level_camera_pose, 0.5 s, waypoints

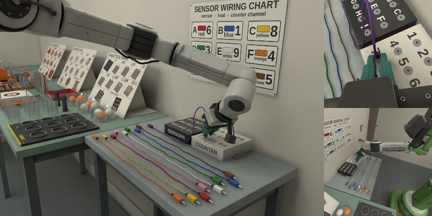R 157 349 910, -26 70 66, 93 0 36, 11. Base. Camera 418, 0 28 96, 100 0 0
R539587477474570566593500536011 B500500500

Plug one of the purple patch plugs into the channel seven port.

R539588478475571566593500536000
